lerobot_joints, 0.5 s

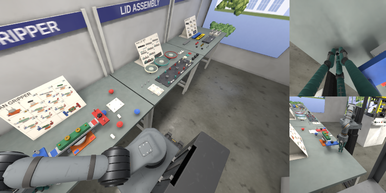R joints -73 23 57 81 -13 48 126, 387 491 20, 0 0 -100, 100 4 0, 15. Torso joints 813. Base. Camera -7 113 793, 44 -47 -77, -73 -69 0
{"j1.pos": -73.2, "j2.pos": 22.6, "j3.pos": 57.2, "j4.pos": 81.3, "j5.pos": -13.1, "j6.pos": 48.3, "j7.pos": 125.9, "grip.pos": 12, "t1.pos": 813.2, "forward.pos": 0.0, "left.pos": 0.0, "turn_left.pos": 0.0}

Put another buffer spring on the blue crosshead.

{"j1.pos": -72.5, "j2.pos": 21.8, "j3.pos": 51.7, "j4.pos": 82.0, "j5.pos": -14.7, "j6.pos": 54.0, "j7.pos": 124.3, "grip.pos": 6, "t1.pos": 813.3, "forward.pos": 0.0, "left.pos": 0.1, "turn_left.pos": 0.0}
